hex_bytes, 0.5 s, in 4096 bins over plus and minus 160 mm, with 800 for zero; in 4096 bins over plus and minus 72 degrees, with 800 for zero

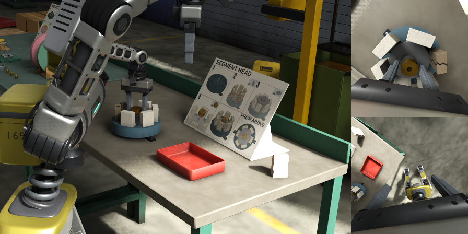R 46 312 1344, 0 100 0, -5 0 -100, 110. L -124 702 2039, 0 100 0, -94 0 34, 53. Base. Camera 798, 1 34 94, 100 -4 0

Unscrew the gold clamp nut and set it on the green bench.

8008008008008008000008008008007FD803468BA2800800800
